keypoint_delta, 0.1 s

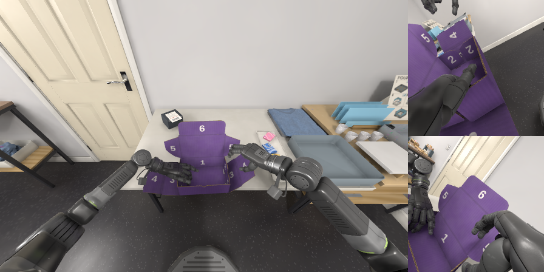R 129 441 327, -36 86 36, -58 -50 64, 52, tips 15 13 124, 23 80 125, 6 81 125, -10 41 66, -21 39 60. L -116 617 327, 22 97 -13, -97 20 -16, 0, tips 56 -104 74, 21 -84 125, 4 -93 125, -18 -143 99, -40 -121 88. Base. Head 0 41. Camera 1409, 0 68 73, 100 0 0

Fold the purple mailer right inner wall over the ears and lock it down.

R548499509479494505473485491t500500500r500500499l500500500 L500507500500500496500500497t500500500i500500500m500499500r500500501l500500500 B500500500
